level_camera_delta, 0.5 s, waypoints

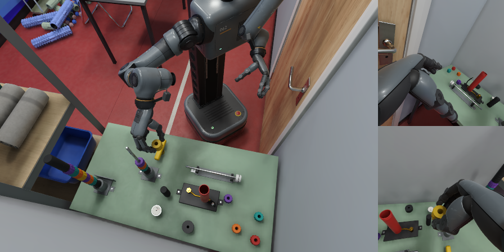R -169 707 295, 34 89 -30, -66 1 -75, 31, tips 17 22 123, 25 69 125, 6 70 124, -14 43 56. L 190 786 576, -61 50 -62, -70 3 71, 96, tips 17 13 122, 29 -106 123, 6 -107 125, -18 -107 121. Base. Camera 1051, -7 89 45, 100 8 0

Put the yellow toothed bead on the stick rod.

R399461493500527501485t501515497i499492498m500492497r500500500 L500500500 B500500500
